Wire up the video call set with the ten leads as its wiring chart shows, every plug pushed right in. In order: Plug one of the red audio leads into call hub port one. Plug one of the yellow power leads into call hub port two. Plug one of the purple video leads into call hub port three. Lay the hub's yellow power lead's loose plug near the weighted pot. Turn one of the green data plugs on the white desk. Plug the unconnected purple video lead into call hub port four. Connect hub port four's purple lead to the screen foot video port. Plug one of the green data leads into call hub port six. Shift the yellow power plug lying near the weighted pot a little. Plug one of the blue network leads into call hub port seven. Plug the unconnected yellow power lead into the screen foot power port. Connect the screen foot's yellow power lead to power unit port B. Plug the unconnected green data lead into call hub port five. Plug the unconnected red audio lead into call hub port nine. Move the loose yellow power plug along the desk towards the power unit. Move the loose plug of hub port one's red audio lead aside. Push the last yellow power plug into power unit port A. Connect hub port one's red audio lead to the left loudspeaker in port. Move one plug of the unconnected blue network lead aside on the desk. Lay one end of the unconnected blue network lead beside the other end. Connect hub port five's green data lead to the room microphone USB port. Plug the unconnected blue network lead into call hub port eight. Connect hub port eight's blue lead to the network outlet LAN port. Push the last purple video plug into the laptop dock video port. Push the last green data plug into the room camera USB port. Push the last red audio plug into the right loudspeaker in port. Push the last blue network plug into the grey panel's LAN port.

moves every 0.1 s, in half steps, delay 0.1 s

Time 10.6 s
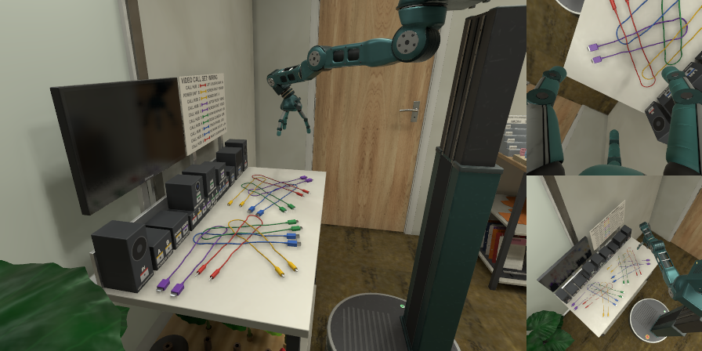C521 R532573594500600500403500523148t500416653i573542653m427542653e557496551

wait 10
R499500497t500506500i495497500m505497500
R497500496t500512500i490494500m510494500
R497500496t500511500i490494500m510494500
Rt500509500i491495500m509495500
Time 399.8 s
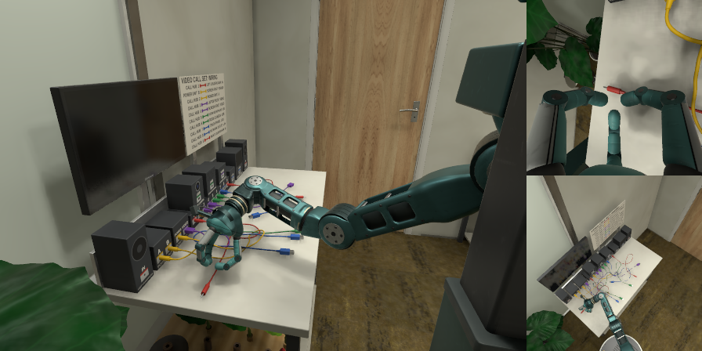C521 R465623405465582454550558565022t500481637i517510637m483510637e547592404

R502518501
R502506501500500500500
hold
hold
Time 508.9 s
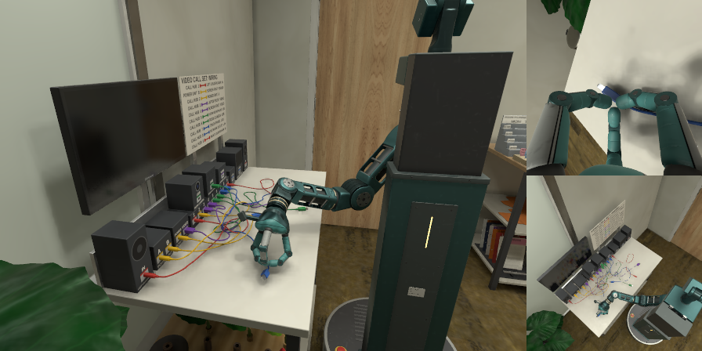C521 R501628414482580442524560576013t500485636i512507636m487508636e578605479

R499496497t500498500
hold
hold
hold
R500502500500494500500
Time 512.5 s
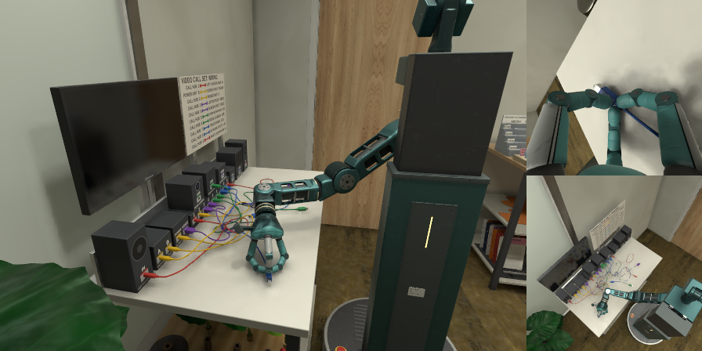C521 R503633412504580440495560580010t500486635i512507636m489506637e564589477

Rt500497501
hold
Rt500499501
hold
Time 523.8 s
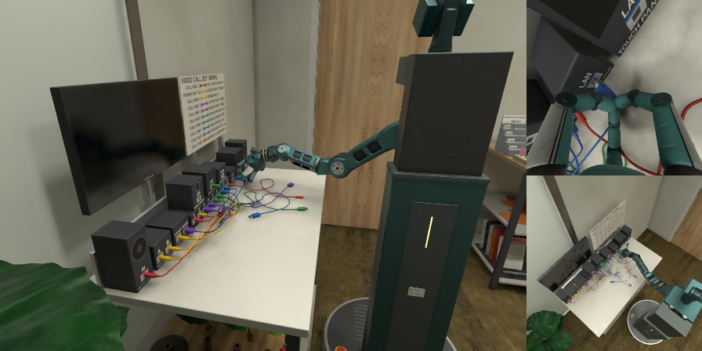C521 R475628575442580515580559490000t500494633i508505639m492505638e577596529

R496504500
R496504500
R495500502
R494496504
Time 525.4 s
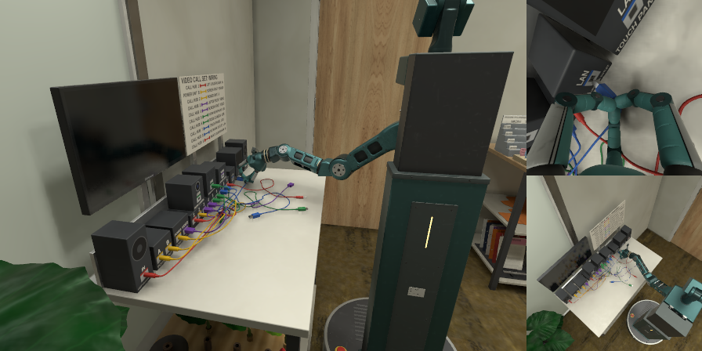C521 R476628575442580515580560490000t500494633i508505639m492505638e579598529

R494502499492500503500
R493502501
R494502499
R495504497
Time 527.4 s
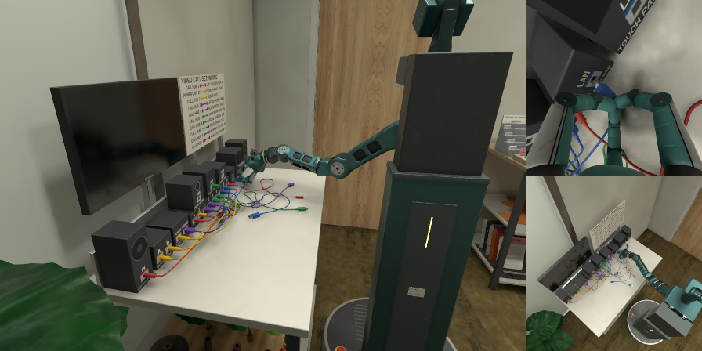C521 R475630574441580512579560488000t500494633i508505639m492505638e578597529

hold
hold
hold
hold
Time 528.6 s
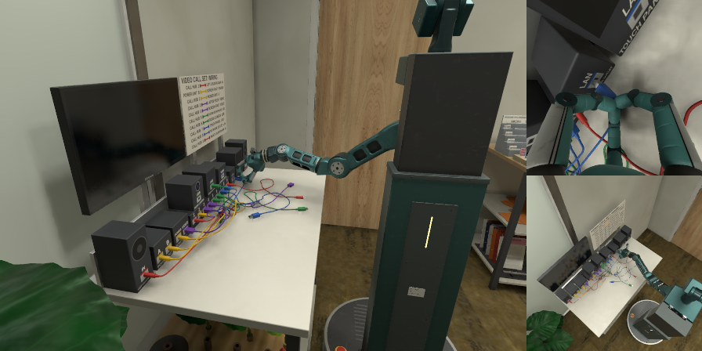C521 R474628575441580514579560489000t500494633i508505639m492505638e577596529

hold
Rt500509492i477487478m523487478
R498500504t500510492
R496500503i477487477
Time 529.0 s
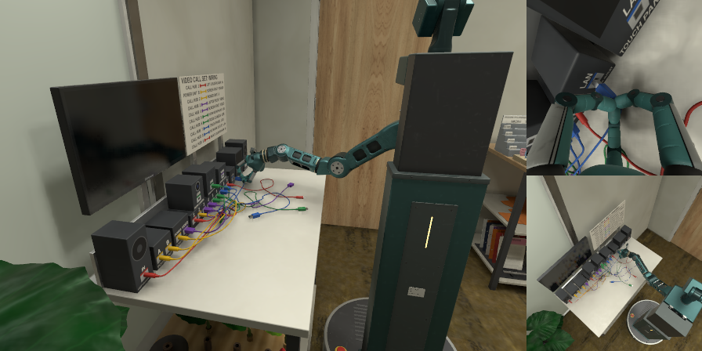C521 R474628575441580514579560489000t500494633i508505639m492505638e577596529

R496500503
R495500504m524486477
hold
hold
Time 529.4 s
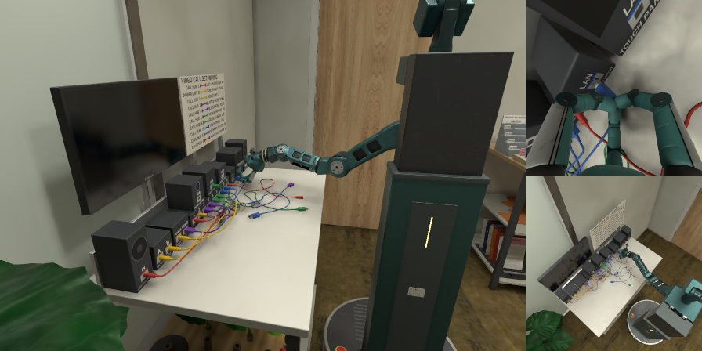C521 R474629575441580514579560489000t500494633i508505639m492505638e577595530

R498498504
R501500503
R498502504
R499500502i476486477
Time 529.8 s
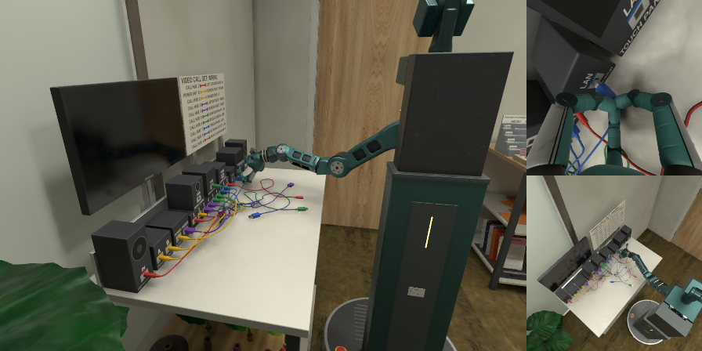C521 R474628575441580514579560489000t500494633i508505639m492505638e577596529

R502496501
R501498503
R503502504
R504504505
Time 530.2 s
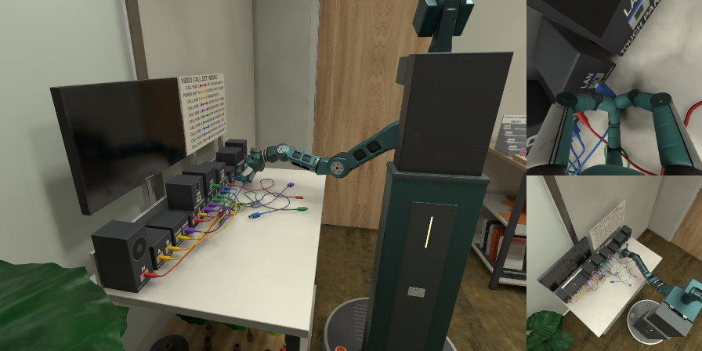C521 R474628575441580514579560489000t500494634i508505639m492505639e577596529

R502504505
R497502505
R495500504
R496500503
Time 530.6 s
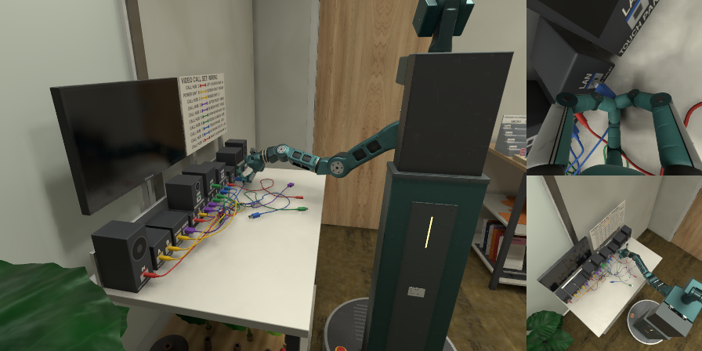C521 R474629575441580514579560489000t500494634i508505639m492505639e577595530

R494498504
hold
R492498503t500510492
hold
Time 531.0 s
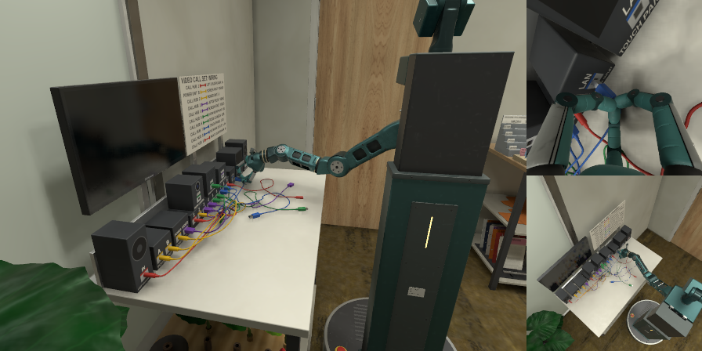C521 R474629575441580514579560488000t500495634i508505639m492505639e577595530

R495496502
R498496504
R497500505
R498500504
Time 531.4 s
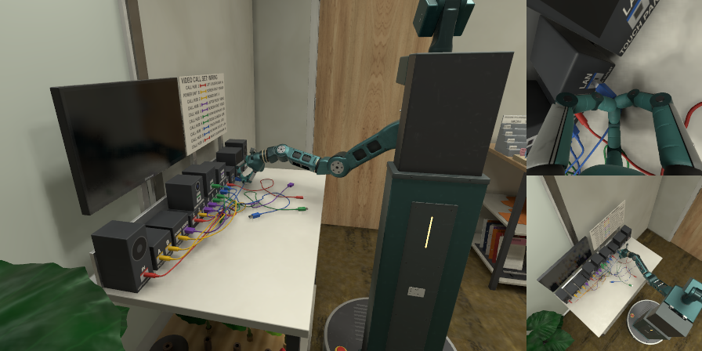C521 R474629575441580514579560489000t500495634i508505639m492505639e577595530

R500500500
hold
R501502503
R502500501
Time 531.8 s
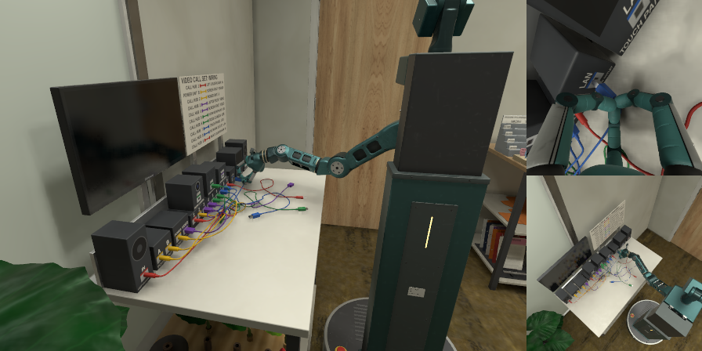C521 R474629575441580514579560489000t500495634i508505639m492505639e577596529

hold
R497502501
hold
R496500503
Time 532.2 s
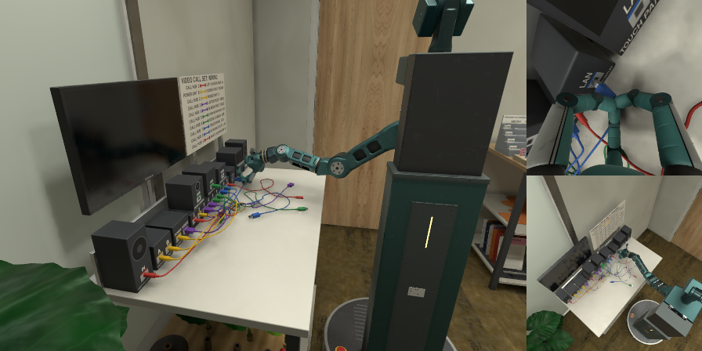C521 R474629575441580514579560489000t500495634i508505639m492505639e577596529

hold
hold
hold
R497498501
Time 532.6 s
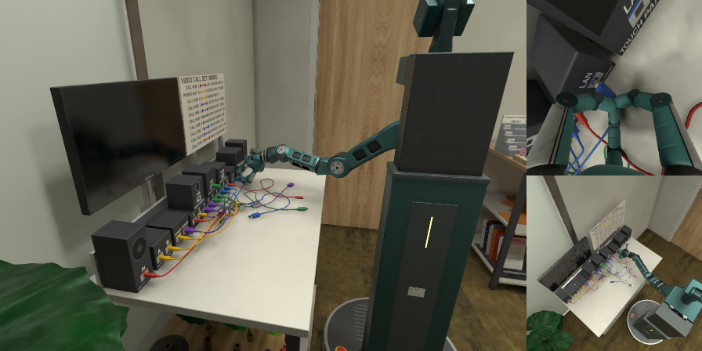C521 R474629575441580514579560489000t500495634i508505639m492505639e577595529

R499496502
hold
R502496501
R501496503
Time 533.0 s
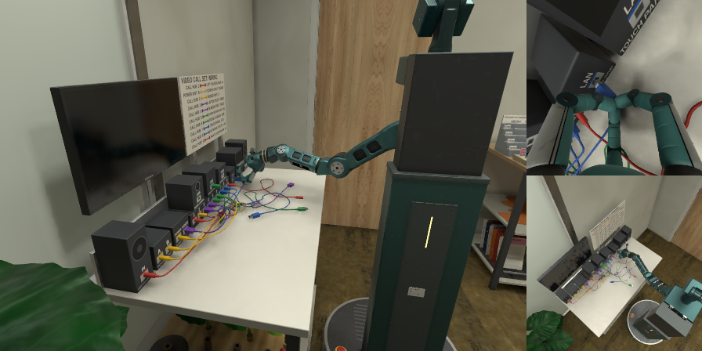C521 R474629575441580514579560489000t500495634i508505639m492505639e577596529

R499500502
R496500503
hold
R495500502
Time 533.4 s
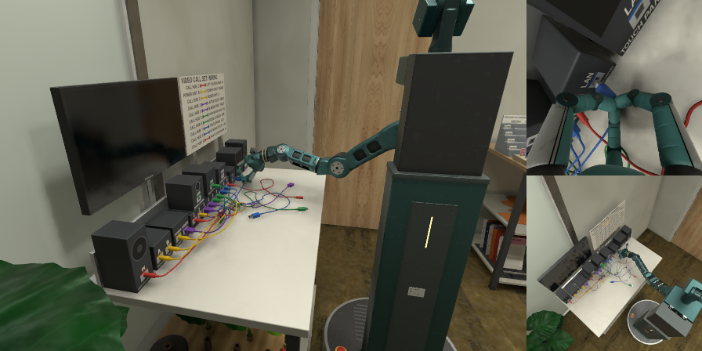C521 R474628575441580514579560489000t500495634i508505639m492505639e577596529

R496500503
R498498504
R500498504
hold
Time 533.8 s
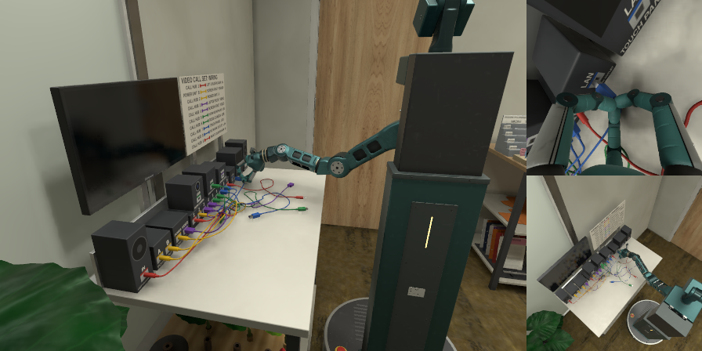C521 R474628575441580514579560489000t500495634i508505639m492505639e577596529

R504500506
R503502508
R499502506
R496498503
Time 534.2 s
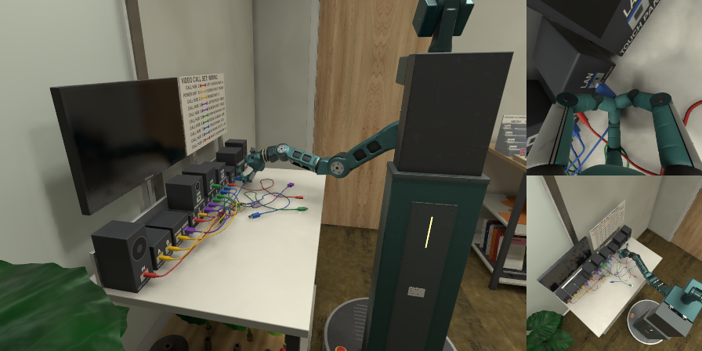C521 R474628575441580514579560489000t500495634i508505639m492505639e577596530

hold
R495498502
hold
R494496504
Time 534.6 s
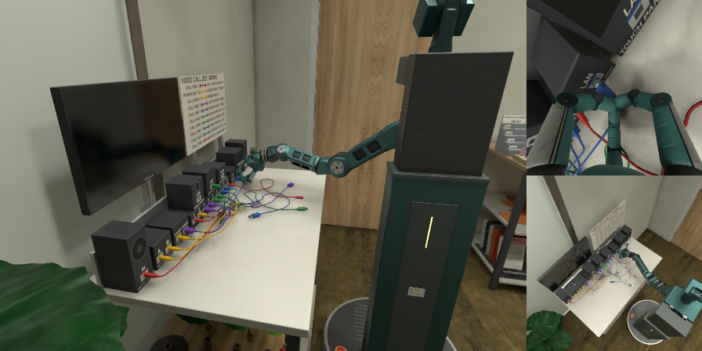C521 R474628575442580514579560488000t500495634i508505639m492505639e577595529

hold
R496500507
R498500508
R501500507
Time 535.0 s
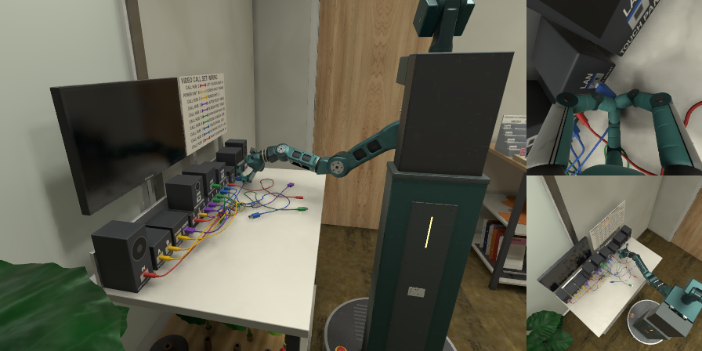C521 R474628575441580514579560488000t500495634i508505639m492505639e577595530

R502502505
R500502504
R496500503
hold
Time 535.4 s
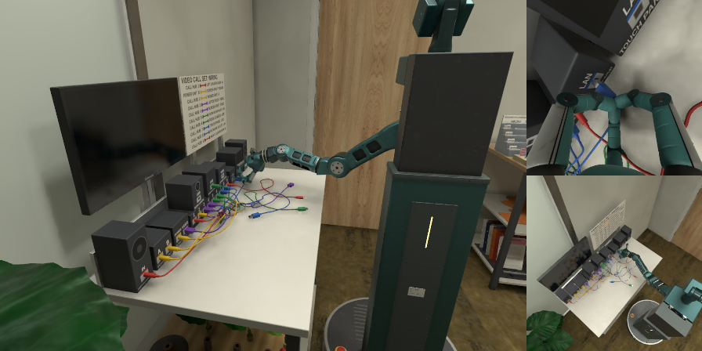C521 R474629575441580514579560488000t500495634i508505639m492505639e577596530

R495498502
hold
R498500504
R499502506
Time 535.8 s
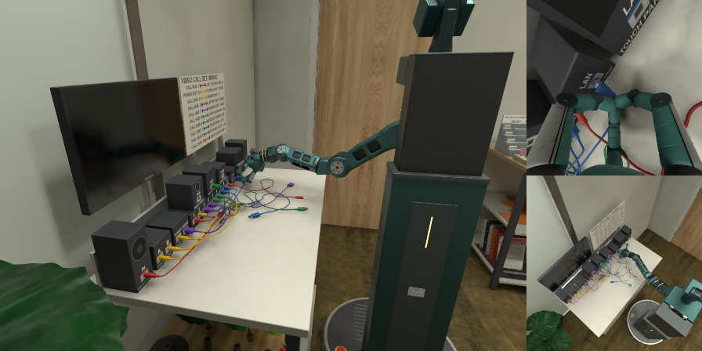C521 R474629575441580514579560488000t500495634i508505639m492505639e577595529

hold
R502504505
R502500501
R497500501
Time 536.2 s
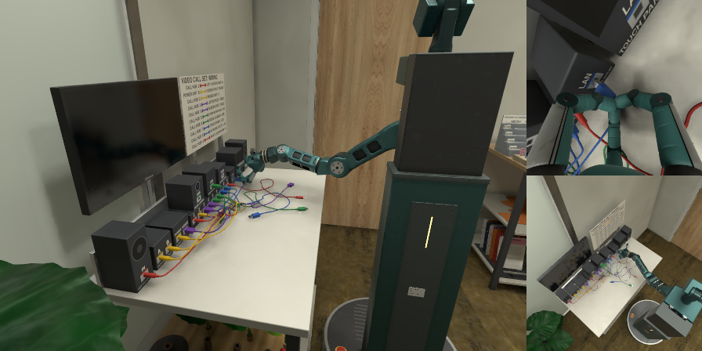C521 R474629575441580514579560488000t500495634i508505639m492505639e577596530

hold
R496498503
R495498502
R495500502
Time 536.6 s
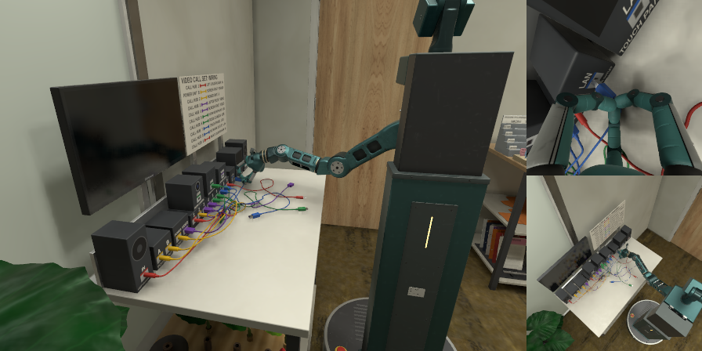C521 R474629575441580514579560489000t500495634i508505639m492505639e577595529

R495502504
R496502503
R497500501
R499502502
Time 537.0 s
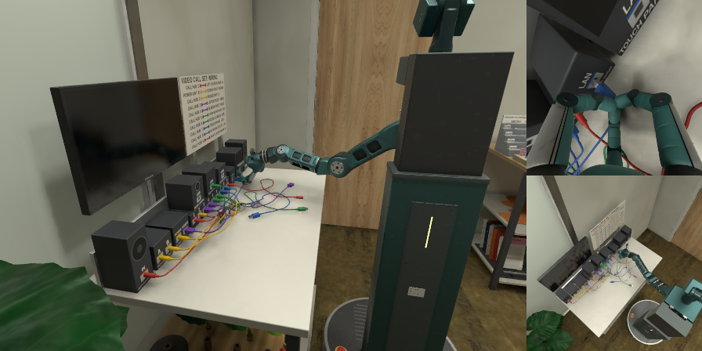C521 R474629575441580514579560489000t500495634i508505639m492505639e577595529

R500502500
R501500498
R498502499
R496504500
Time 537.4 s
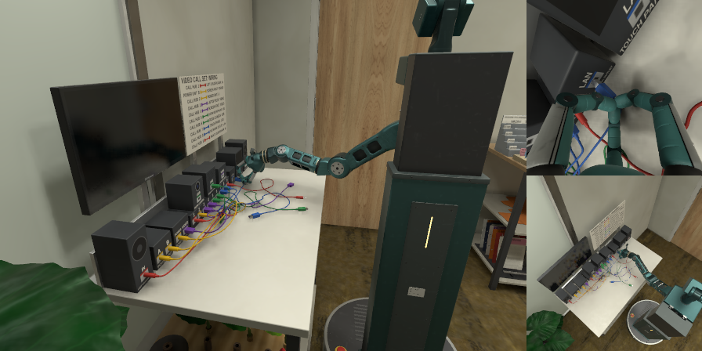C521 R474629575441580514579560489000t500495634i508505639m492505639e577596529

R496502500
hold
R495500502
R496500500
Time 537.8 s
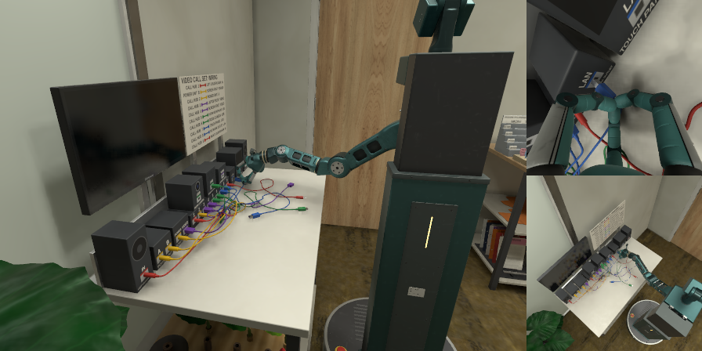C521 R474629575441580514579560489000t500495634i508505639m492505639e577596529

R498498499
R496498498
R499498497
R501496498
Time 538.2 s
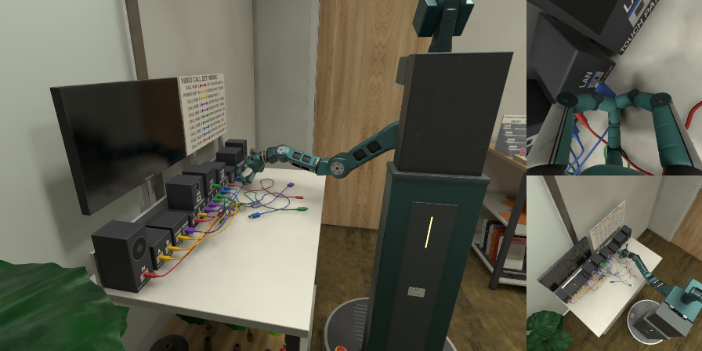C521 R474629574441580514579560489000t500495634i508505639m492505639e577596529

R499496497
R502498501
R502498501
R499498502
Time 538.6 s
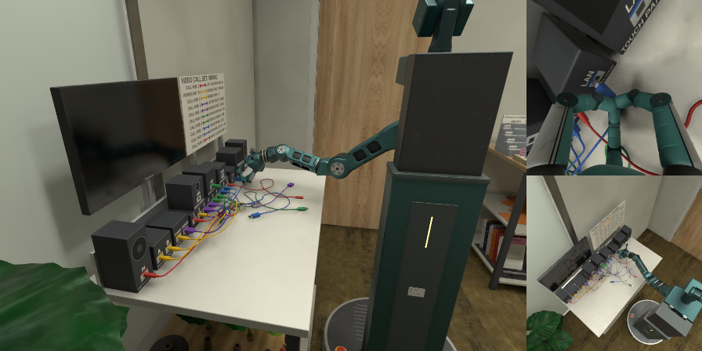C521 R474628574441580514579560489000t500495634i508505639m492505639e577596529

hold
R495500502
hold
Rt500510491
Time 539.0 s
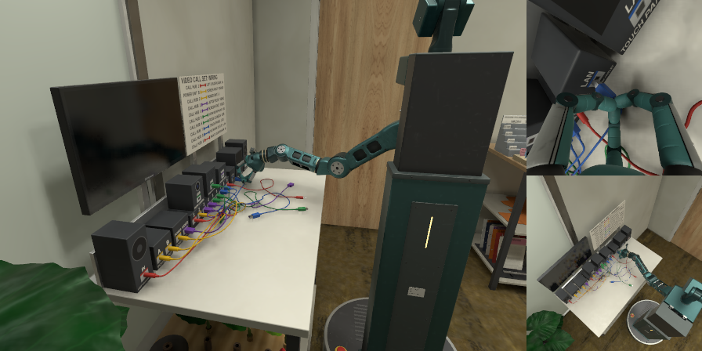C521 R474628574441580514579560489000t500495634i508505639m492505639e577596529

R496498503
R498496504
R500496504
hold
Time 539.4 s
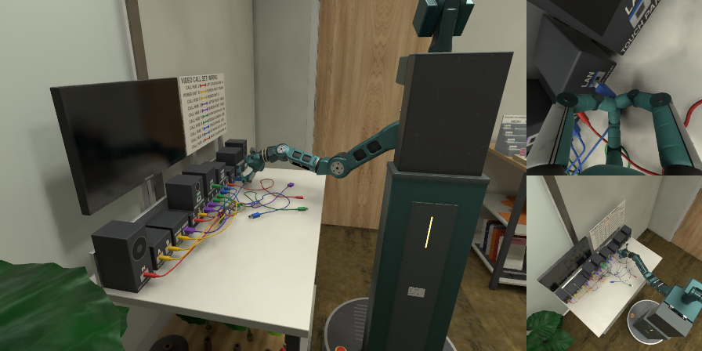C521 R474628574441580514579560489000t500495634i508505639m492505639e577596529

R503500504
R502498505
R499500506
R497500505
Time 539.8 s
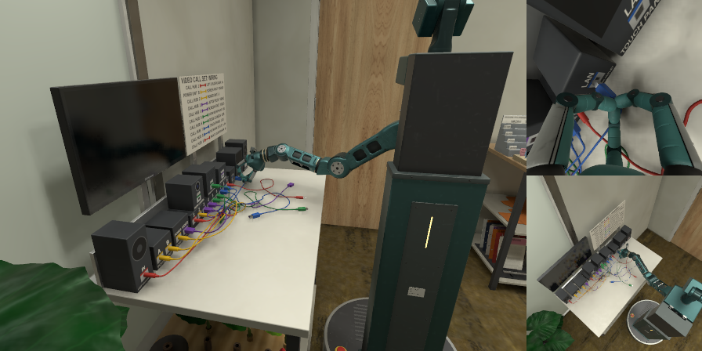C521 R474628575441580514579560489000t500495634i508505639m492505639e577596529

R495500504
hold
R495498504
hold
R494498504
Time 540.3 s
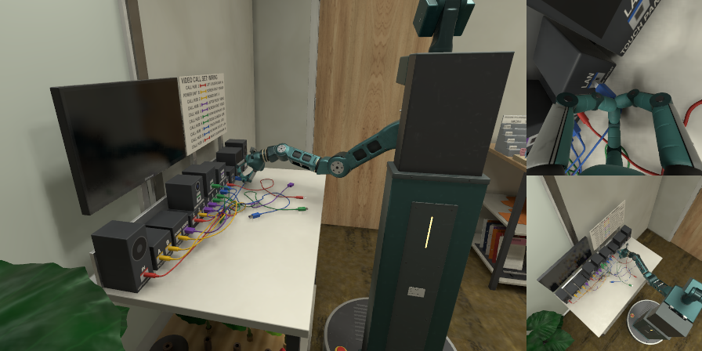C521 R474628575441580514579560488000t500495634i508505639m492505639e577595530

R495498502
hold
hold
R499500506
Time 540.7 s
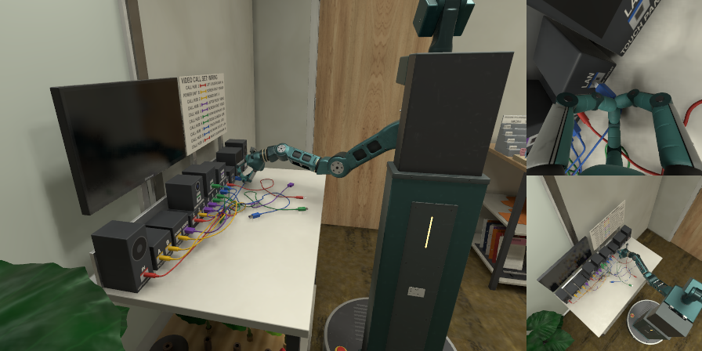C521 R474628575441580514579560488000t500495634i508505639m492505639e577595529

hold
hold
R503500508
R502500505
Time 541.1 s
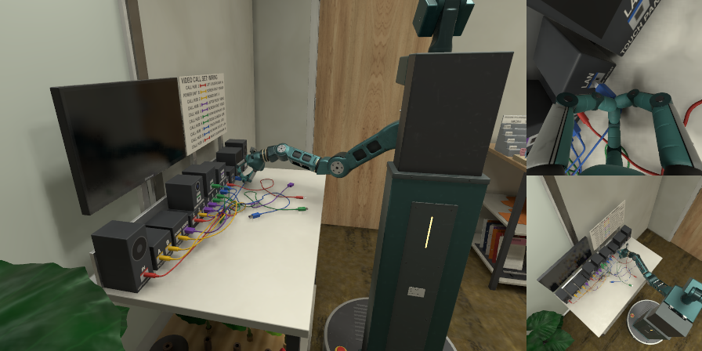C521 R474628575441580514579560489000t500495634i508505639m492505639e577596530

R498502504
R496500503
R495498502
hold
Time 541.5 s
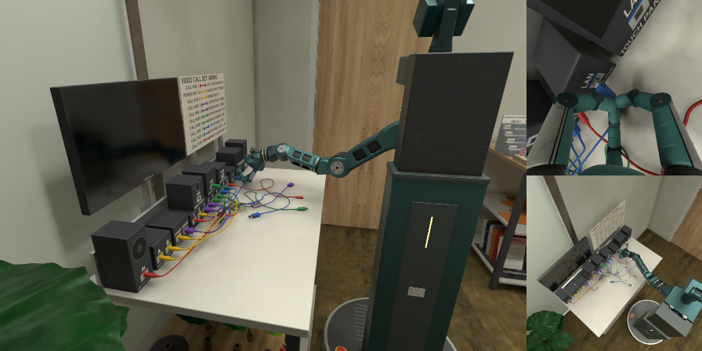C521 R474628575441580514579560488000t500495634i508505639m492505639e577596530

R495500504
R498502508
R500502509
R502502510
